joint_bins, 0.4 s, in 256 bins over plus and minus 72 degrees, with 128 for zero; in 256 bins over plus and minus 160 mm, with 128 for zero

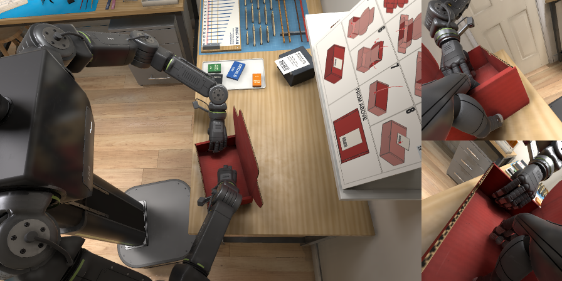R joints 37 32 -75 89 -112 42 143, 409 -31 814, 1 1 -100, 14 99 1, 60, tips 12 2 104, 17 75 105, 3 75 105, -10 77 102, -23 78 91. L joints 35 38 -67 75 108 -61 -76, 387 114 820, -28 -17 -95, 2 98 -18, 6, tips 14 -32 103, 17 -50 104, 3 -52 104, -11 -50 102, -25 -52 91. Torso joints 840. Base. Camera 409 -300 1723, -2 44 -90, 98 -16 -10

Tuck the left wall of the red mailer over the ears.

128 128 128 128 128 128 128 190 128 128 128 128 128 128 128 128 128 128 128 128 128 128 128 129 130 128 132 128 128 131 34 128 136 131 128 124 129 128 125 128 128 126 128 127 126 128 128 128 128 128
